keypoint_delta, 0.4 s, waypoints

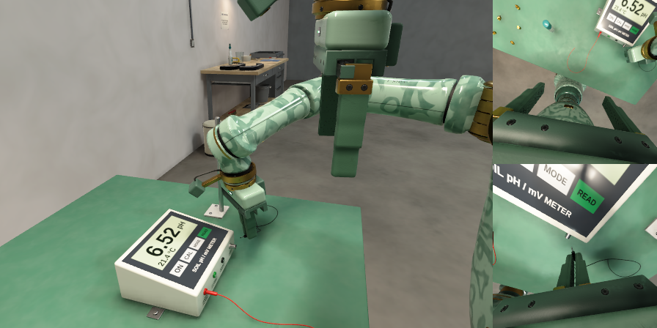R 4 386 551, 15 99 7, -46 1 89, 5. L 92 106 311, 0 100 0, 12 0 99, 110. Camera 448, 0 39 92, 100 1 0

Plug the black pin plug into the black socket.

R493496477496501489512501485 L500500500
